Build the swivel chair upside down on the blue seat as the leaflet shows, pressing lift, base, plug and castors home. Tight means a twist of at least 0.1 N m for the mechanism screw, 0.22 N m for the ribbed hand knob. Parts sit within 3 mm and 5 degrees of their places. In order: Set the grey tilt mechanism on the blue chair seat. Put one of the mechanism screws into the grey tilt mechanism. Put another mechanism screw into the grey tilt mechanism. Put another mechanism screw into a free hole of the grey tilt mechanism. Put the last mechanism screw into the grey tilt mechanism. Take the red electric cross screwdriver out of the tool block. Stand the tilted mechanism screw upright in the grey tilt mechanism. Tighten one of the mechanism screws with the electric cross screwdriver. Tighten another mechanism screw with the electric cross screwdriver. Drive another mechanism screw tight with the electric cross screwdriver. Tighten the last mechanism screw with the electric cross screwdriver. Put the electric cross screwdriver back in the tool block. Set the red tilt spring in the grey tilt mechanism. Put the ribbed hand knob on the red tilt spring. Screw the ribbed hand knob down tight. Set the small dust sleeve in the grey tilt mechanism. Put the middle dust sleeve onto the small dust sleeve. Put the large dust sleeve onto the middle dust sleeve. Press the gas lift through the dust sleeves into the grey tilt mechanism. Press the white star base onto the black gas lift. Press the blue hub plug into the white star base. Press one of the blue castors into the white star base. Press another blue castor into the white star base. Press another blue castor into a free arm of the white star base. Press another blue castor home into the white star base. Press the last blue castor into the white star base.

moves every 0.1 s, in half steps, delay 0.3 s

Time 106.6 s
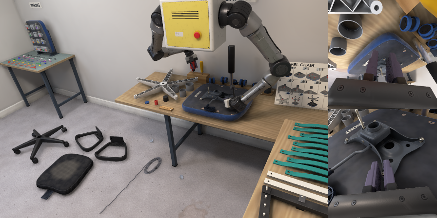C531 R576724629474535590596500528010e640645575 L537702736527592470596471499019e464643697

R504502501
hold
hold
R500502500
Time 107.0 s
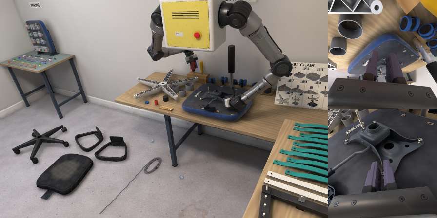C531 R577723629474535590596500528010e641645574 L537702736527592470596471499019e464643697

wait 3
R500504500
R500506500
R500508500
R500500500
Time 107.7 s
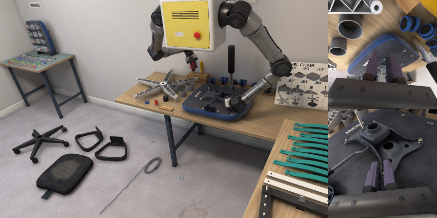C531 R577723629474535590596500528010e640645575 L537702736527592470596471499019e464643697

hold
hold
hold
R500500500
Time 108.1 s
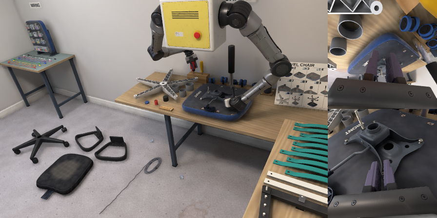C531 R577723630474535590596500528010e641645574 L537702736527592470596471499019e464643697

hold
hold
R498498499
R497496501
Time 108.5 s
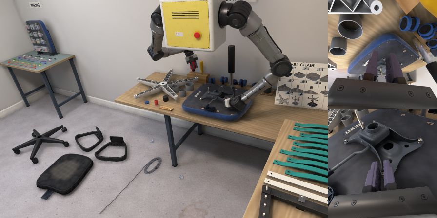C531 R577723629474535590596500528010e641645574 L537702736527592470596471499019e464643697

R497500501
R500504500
hold
hold
hold
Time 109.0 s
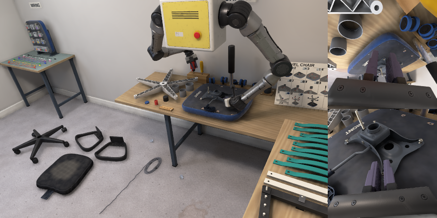C531 R577723629474535590596500528010e640645574 L537702736527592470596471499019e464643697

hold
R500502500
R500504500
R500508500
R500500500
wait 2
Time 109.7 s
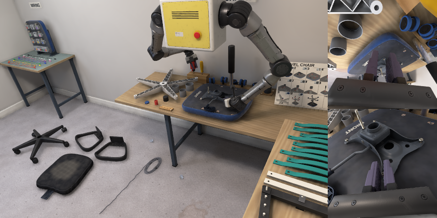C531 R576724630474535590596500528010e640645575 L537702736527592470596471499019e464643697

hold
hold
hold
R500488500
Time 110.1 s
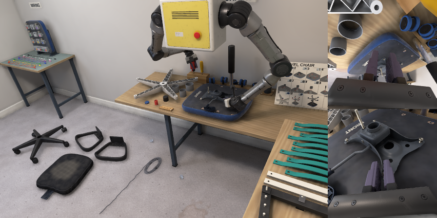C531 R577723629474535590596500528010e640645574 L537702735527592470596471499019e464643697

R500476500499502497500
R507470499488504493500
R510470496473504487500
R517480496459504484500e536468497
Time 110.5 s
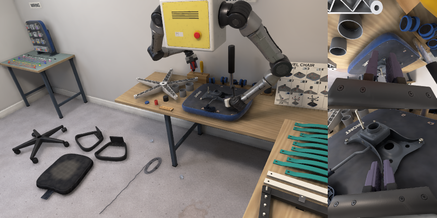C531 R577722630474535590596500528010e642644573 L537702736527592470596471499019e464643697

R519496495449504482500e531472519
R520506493443504481500e529474542
R517510490439504484500
R519514490439502486500
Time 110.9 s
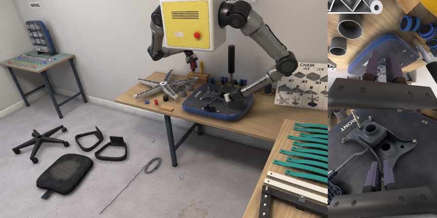C531 R580717629483562576597496525010e649638573 L537702735527591470596471499019e464643697

R519516490439500486500
R519518490439500486500
R520520488439500486500e493486577
R520528488441498487500e484494567
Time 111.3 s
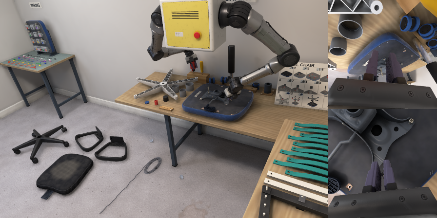C531 R583719626491588546597496525010e653633588 L537702735527592470596471499019e464643697

R519538486446498489500e476500566
R513538494468498494500
R505534498488500497500
R501526496
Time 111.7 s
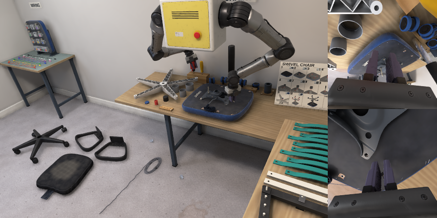C531 R588724624500600503596499528010e650631604 L537702735527592470596471499019e464643697

R501514498500500500512
R499506502
hold
hold
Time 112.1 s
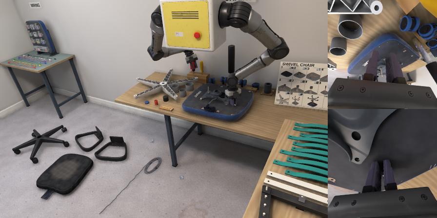C531 R589731623502600493596500528010e647633606 L537702735527592470596471499019e464643697

hold
hold
hold
R507498503
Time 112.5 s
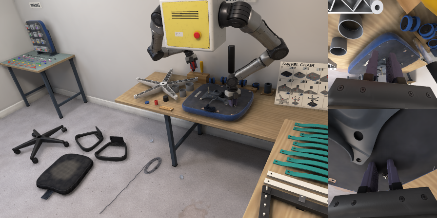C531 R588731623501600493596501528021e647633606 L537702735527592470596471499019e464643697

R507496503
R502496501
hold
hold
